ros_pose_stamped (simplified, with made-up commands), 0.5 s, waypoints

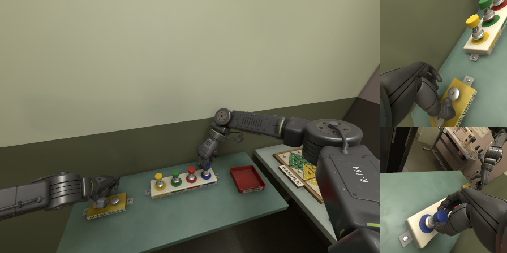R 517 -201 850, 0 0 -100, -40 91 0, 22, tips 12 22 104, 20 56 105, 5 57 105, -8 36 47, -19 35 43. L 502 159 817, 0 0 -100, -92 40 0, 24, tips 13 -14 91, 13 -65 92, 5 -37 63, -8 -34 56, -18 -32 50. Base. Camera 139 -24 1321, 79 -22 -56, -27 -96 0
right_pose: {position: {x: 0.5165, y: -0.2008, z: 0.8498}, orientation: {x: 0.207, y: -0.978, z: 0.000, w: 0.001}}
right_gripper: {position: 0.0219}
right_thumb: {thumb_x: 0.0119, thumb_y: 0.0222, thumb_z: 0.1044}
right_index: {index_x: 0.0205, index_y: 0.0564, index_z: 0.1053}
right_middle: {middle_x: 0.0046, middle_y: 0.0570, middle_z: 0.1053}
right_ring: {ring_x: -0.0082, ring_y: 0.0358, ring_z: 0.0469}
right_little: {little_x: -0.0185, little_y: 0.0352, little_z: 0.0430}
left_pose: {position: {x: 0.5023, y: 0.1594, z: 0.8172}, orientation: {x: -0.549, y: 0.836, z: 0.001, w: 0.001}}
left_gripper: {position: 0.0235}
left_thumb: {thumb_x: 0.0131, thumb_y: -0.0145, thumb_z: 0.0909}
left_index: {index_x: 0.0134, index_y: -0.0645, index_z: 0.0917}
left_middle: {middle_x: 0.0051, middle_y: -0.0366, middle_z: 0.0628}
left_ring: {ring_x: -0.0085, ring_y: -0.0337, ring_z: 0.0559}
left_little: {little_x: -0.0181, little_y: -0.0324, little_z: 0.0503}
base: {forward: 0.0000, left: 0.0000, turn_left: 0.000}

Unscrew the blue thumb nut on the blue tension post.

right_pose: {position: {x: 0.5182, y: -0.2007, z: 0.8487}, orientation: {x: -0.120, y: -0.993, z: 0.002, w: 0.002}}
right_gripper: {position: 0.0314}
right_thumb: {thumb_x: 0.0126, thumb_y: 0.0183, thumb_z: 0.1046}
right_index: {index_x: 0.0206, index_y: 0.0609, index_z: 0.1053}
right_middle: {middle_x: 0.0045, middle_y: 0.0612, middle_z: 0.1054}
right_ring: {ring_x: -0.0083, ring_y: 0.0355, ring_z: 0.0471}
right_little: {little_x: -0.0180, little_y: 0.0344, little_z: 0.0436}
left_pose: {position: {x: 0.5024, y: 0.1594, z: 0.8172}, orientation: {x: -0.549, y: 0.836, z: 0.001, w: 0.000}}
left_gripper: {position: 0.0231}
left_thumb: {thumb_x: 0.0130, thumb_y: -0.0150, thumb_z: 0.0903}
left_index: {index_x: 0.0127, index_y: -0.0640, index_z: 0.0918}
left_middle: {middle_x: 0.0051, middle_y: -0.0366, middle_z: 0.0629}
left_ring: {ring_x: -0.0085, ring_y: -0.0337, ring_z: 0.0560}
left_little: {little_x: -0.0179, little_y: -0.0323, little_z: 0.0502}
